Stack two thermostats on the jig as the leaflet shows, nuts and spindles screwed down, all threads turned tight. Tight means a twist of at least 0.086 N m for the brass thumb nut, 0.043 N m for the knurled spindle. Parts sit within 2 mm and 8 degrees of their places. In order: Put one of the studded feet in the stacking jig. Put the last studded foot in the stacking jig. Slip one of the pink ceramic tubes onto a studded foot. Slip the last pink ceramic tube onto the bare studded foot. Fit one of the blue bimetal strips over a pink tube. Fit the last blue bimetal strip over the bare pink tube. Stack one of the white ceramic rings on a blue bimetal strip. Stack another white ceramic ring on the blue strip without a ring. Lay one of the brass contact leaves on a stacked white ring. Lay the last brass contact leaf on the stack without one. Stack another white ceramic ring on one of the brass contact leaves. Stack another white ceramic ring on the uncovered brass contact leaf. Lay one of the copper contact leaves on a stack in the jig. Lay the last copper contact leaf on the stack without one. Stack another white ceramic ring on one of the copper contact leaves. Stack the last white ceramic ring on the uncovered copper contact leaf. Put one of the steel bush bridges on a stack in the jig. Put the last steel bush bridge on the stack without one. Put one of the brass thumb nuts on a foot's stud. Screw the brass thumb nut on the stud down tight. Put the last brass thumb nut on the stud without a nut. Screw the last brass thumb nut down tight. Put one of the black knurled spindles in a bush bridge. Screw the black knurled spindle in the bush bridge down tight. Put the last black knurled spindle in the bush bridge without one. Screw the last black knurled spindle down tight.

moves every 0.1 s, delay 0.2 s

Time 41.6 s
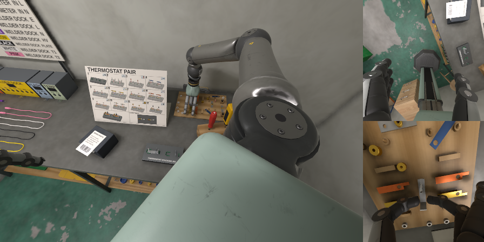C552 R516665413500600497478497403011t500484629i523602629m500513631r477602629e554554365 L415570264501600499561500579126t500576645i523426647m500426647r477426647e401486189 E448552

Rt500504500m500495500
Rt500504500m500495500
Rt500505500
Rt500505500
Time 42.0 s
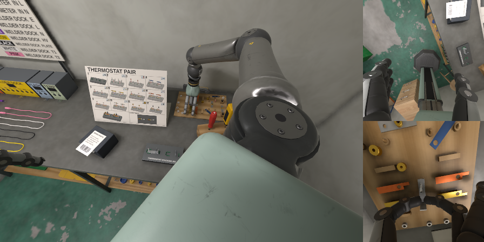C552 R516665413500600497478497403002t500488629i523602629m500507631r477602629e554554365 L415570264501600499561500579126t500576645i523426647m500426647r477426647e401486189 E448552

Rt500500499m500498499
Rt500502498i500497503m500495497r500497503
Ri500495505r500494505
Ri500494505
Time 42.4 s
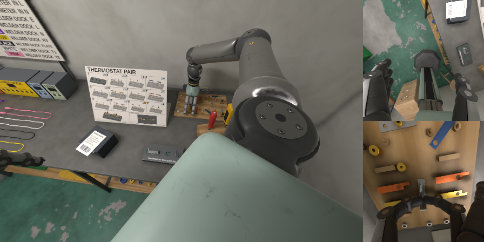C552 R516665413500600497478497403000t500490630i523602629m500505632r477602629e554554365 L415570264501600499561500579126t500576645i523426647m500426647r477426647e401486189 E448552

Ri500496503m500497498r500497502
Rt500499499i500500499m500501499r500501499
Rt500493500i500504496m500509499r500504497
Rt500489500i500506495m500514500r500506495
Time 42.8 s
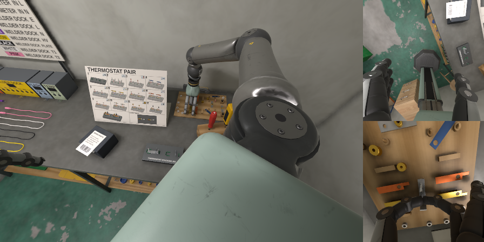C552 R516665413500600497478497403000t500490629i523596635m500505631r477596634e554554365 L415570264501600499561500579126t500576645i523426647m500426647r477426647e401486189 E448552

hold
Ri500503498
hold
hold
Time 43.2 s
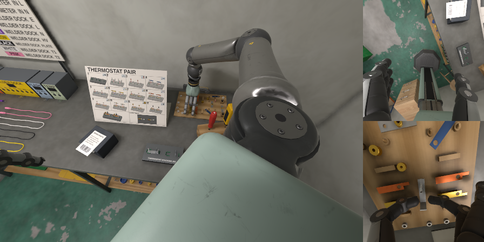C552 R516665413500600497478497403018t500481629i523602629m500517631r477602629e554554365 L415570264501600499561500579126t500576645i523426647m500426647r477426647e401486189 E448552

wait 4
R500496499
R500493499
R501489498
R501488498
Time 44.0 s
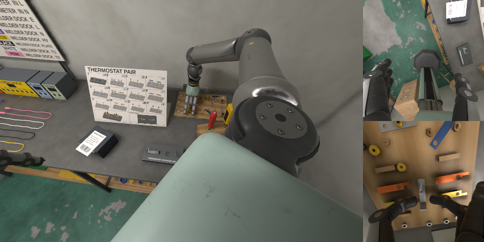C552 R516665413500600497478497403022t500479629i523603629m500519631r477603629e554554365 L415570264501600499561500579126t500576645i523426647m500426647r477426647e401486189 E448552

R500491499
R500495499
hold
hold
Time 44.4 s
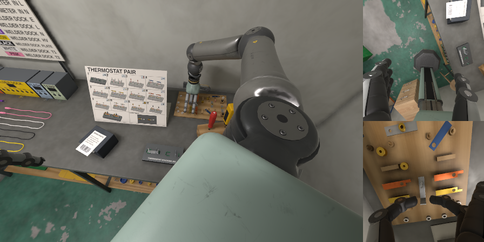C552 R516661413500600497478497403022t500479629i523603629m500519631r477603629e556553364 L415569264501600499561500579126t500576645i523426647m500426647r477426647e401486190 E448552

hold
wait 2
R500495498t500501500m500499500
R499492499
R495493500500501501500
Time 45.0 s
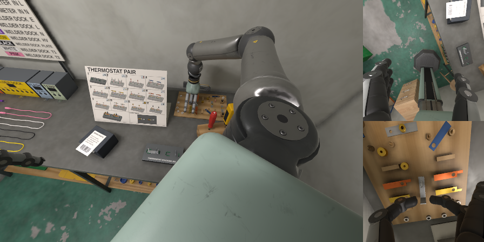C552 R516661413500600497478497403022t500479629i523603629m500519631r477603629e556553364 L415570264501600499561500579126t500576645i523426647m500426647r477426647e401486190 E448552

R492496501
R494499501
R498501500
hold
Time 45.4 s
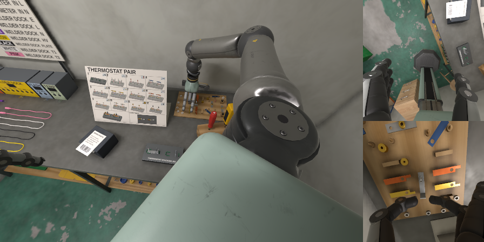C552 R514659414499600497477496403020t500480629i523603629m500518631r477603629e555552364 L415569264501600499561500579126t500576645i523426647m500426647r477426647e401486190 E448552

R501499498
R501498498500500500500
hold
hold
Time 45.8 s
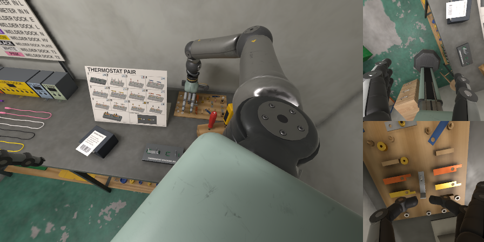C552 R514659414499600496477496403020t500480629i523603629m500518631r477603629e555553365 L415570264501600499561500579126t500576645i523426647m500426647r477426647e401486189 E448552

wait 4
R500496498500501500500
R500493499500503500500
R500491499500510500500
R500492499500518500500
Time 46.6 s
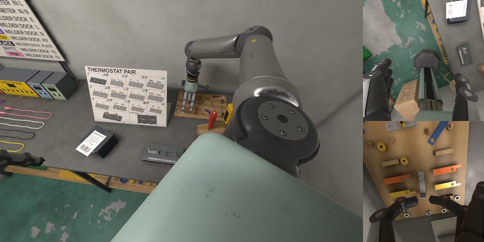C552 R514659414499600496476496403020t500480629i523603629m500518631r477603629e555552365 L415570264501600499561500579126t500576645i523426647m500426647r477426647e401486189 E448552

R500495499500527500500
R501498498500535500500
R500498498500540500500
R500499499500544500500
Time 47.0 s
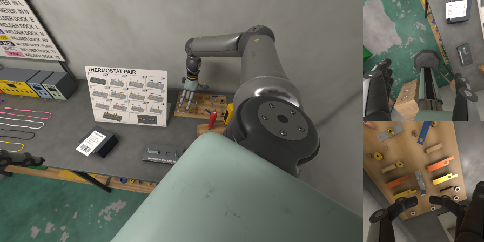C552 R513656414498600497452496412020t500480629i523603629m500518631r477603629e556552364 L415570264501600499561500579126t500576645i523426647m500426647r477426647e401486190 E448552

R499499499500545501500
R499499499500545501500
R500498499500545500500e501500500
R500498499500545500500
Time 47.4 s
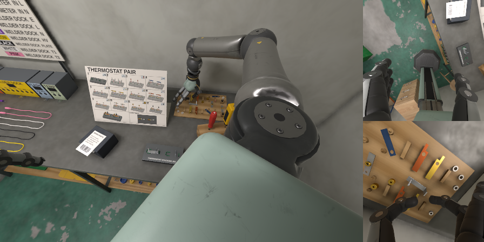C552 R513656414497600498409496459020t500480629i523603629m500518631r477603629e558554363 L415570264501600499561500579126t500576645i523426647m500426647r477426647e401486189 E448552

R499498499500546500500
R500499498500546500500
R499499499501546500500
R499499499500546501500
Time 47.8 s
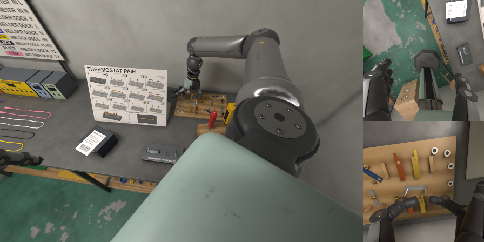C552 R513655415497600501404497527020t500480629i523603629m500518631r477603629e560554363 L415569264501600499561500579126t500576645i523426647m500426647r477426647e401486189 E448552

R499499499500546501500e497500501
R500499499500546500500
R499498499500544500500
R500499499500541500500
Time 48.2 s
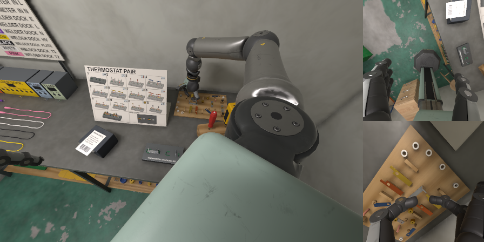C552 R513656415498600503443497582020t500480629i523603629m500518631r477603629e560555363 L415569264501600499561500579126t500576645i523426647m500426647r477426647e401486189 E448552

R499499499500536500500
R499501499500530500500
R500507499501521500500
R501512498501512500500
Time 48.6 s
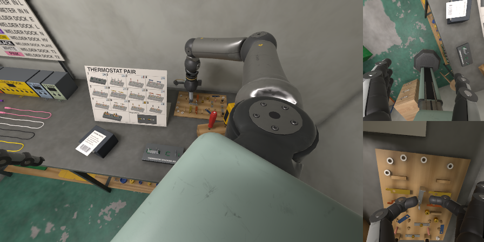C552 R512656415501600503501497600020t500480629i523603629m500518631r477603629e558556363 L415569264501600499561500579126t500576645i523426647m500426647r477426647e401486189 E448552

R500509499500505501500
R500504499
hold
hold
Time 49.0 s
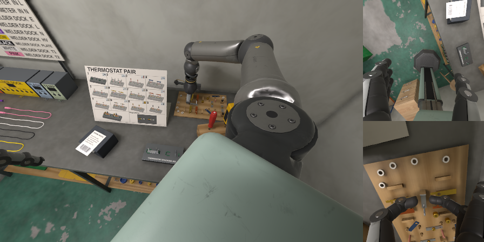C552 R512660415501600503523497597020t500480629i523603629m500518631r477603629e557558364 L415569264501600499561500579126t500576645i523426647m500426647r477426647e401486189 E448552

hold
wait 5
R499500498
R498502498
R499502499
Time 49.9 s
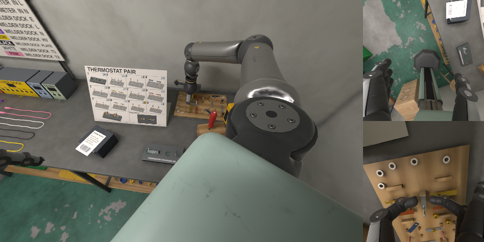C552 R512661415501600503523497597020t500480629i523603629m500518631r477603629e557558364 L415569264501600499561500579126t500576645i523426647m500426647r477426647e401486189 E448552

R500501499
R500502499
R500503498
R500504498
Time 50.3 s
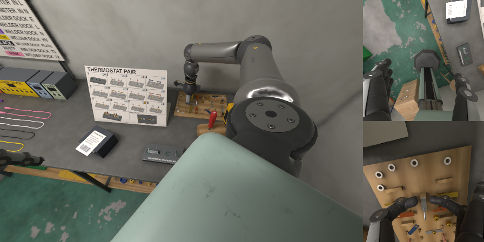C552 R512662415501600503523497597020t500480629i523603629m500518631r477603629e556558364 L415569264501600499561500579126t500576645i523426647m500426647r477426647e401486189 E448552

R500505499
R500504499
hold
hold
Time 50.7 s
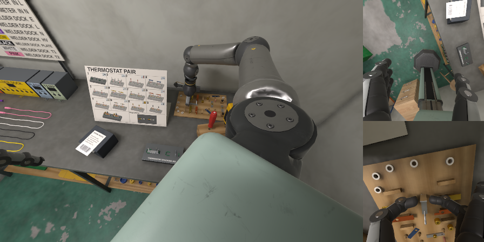C552 R511664415501600503523497597020t500480629i523603629m500518631r477603629e556559364 L415569264501600499561500579126t500576645i523426647m500426647r477426647e401486189 E448552

hold
Rt500503500m500496500
R501499499t500505500m500495500
Rm500495500e497498501
Rt500504500m500495500
Rt500503500m500495500
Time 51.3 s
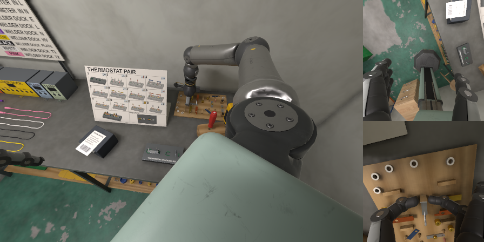C552 R511665415501600503523497597015t500482629i523603629m500515631r477603629e555560364 L415569264501600499561500579126t500576645i523426647m500426647r477426647e401486189 E448552

Rt500500499m500497498r500499501
Rt500503497i500497502m500492495r500495504
Rt500506495i500494505m500488492r500494505
Rt500507495i500494505r500494505
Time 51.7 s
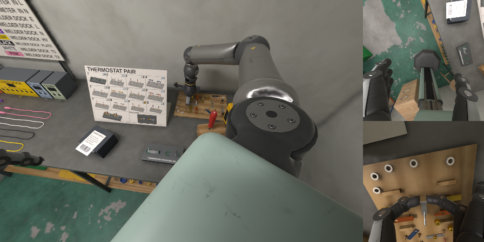C552 R512665415501600503523497597010t500485630i523603629m500512632r477603629e555559364 L415569264501600499561500579126t500576645i523426647m500426647r477426647e401486189 E448552

Rt500508496i500494505m500488494r500494505
Ri500494505r500494505
Ri500493505r500493505
Ri500493504m500488493r500493504
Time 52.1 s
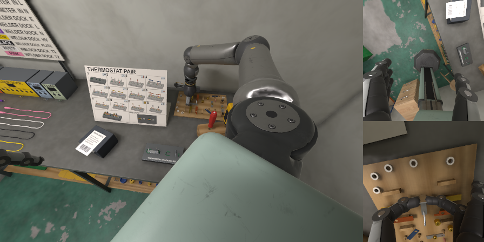C552 R512665415501600503523497597008t500485628i523596635m500511630r477596635e555559364 L415569264501600499561500579126t500576645i523426647m500426647r477426647e401486189 E448552

R500497498
R500494498i500495503r500494503
R500486498i500493504r500493504
R500476498
